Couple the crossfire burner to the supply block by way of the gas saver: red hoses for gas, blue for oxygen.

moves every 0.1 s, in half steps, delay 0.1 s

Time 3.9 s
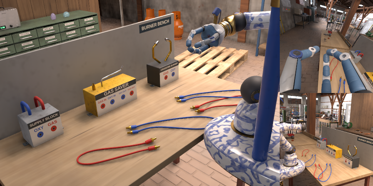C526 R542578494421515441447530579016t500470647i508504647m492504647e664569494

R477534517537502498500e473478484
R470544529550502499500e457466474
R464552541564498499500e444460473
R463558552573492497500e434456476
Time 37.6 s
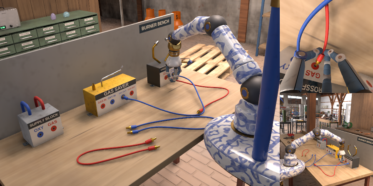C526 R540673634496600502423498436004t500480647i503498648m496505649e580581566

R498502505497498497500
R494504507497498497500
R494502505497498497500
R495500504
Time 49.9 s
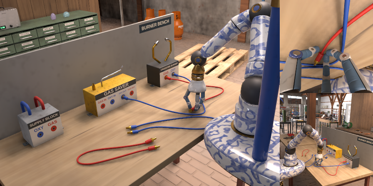C526 R561683569495599489583498444015t500470647i507504646m493504647e624568557

R502502499
Rt500505500
R500502500t500505500
Rt500505500
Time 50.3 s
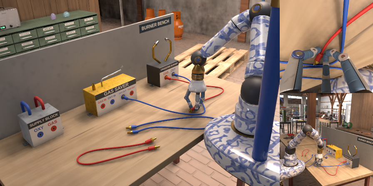C526 R561683569495599489583498444010t500475647i506503647m493502648e624568557

Rt500505500i495497500m507497498
Rt500506499m507497498
Rt500506500
Rt500503499i495498497m508497496
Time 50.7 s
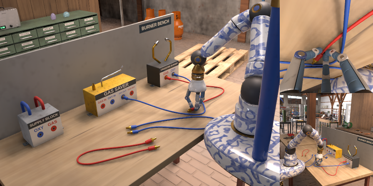C526 R561682569495599489583497444006t500479647i504502648m493502649e624568557

Rt500508496i489494493m515494492
R499496498t500512494i484491489m520490488
R500484500t500514494i482490488m521489486e514502498
R500464500t500512495i483492490m518491489e532508498
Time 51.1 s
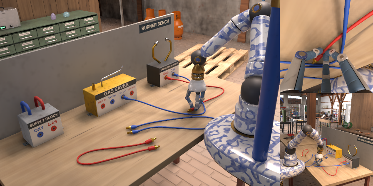C526 R561682569495599489583497444004t500480647i505501648m494501649e624568557

R500450500t500508497i488495494m514494493e540510497
R500458500m513495493e530506493
R500472500t500509497i487494493m515494492
R499486498t500510496i485493491m516493490
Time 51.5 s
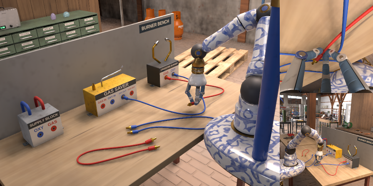C526 R561673569495599489582498443005t500480647i505501648m494501649e631570556

Rt500511495i484492490m518492489
Rt500512495i482492489m519491488
Rt500513494i481491488m520490487
hold
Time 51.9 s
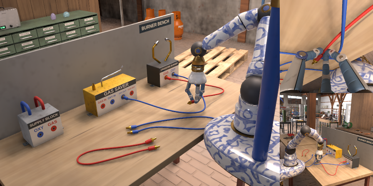C526 R561672569495599488582497443004t500481647i505501648m494501649e632569555

R496496502500502500500
R488490503500506500500
R473484504499512498500
R457476507501522497500
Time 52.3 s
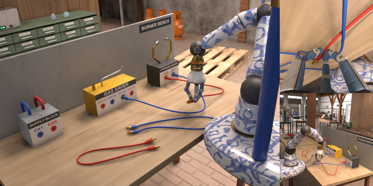C526 R559670569495599488581497441004t500481647i505501648m495501649e631569555

R441474510501532497500
R430476510500540496500
R426482512500546496500
R426488512502550495500
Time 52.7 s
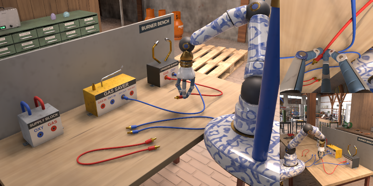C526 R546665571496599490562494422004t500481647i505501648m495501649e620566556

R430494510502552495500
R430500510501552497500
R430504510501554497500
R432504509501554497500
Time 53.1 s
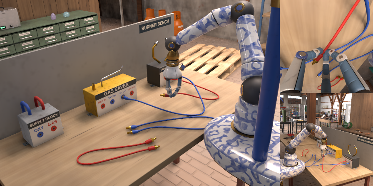C526 R530665574496600492527493404004t500481647i505501648m495501649e604566558

R433504511503552497500
R433504511503552497500
R430504510501552497500
R431506512502552499500
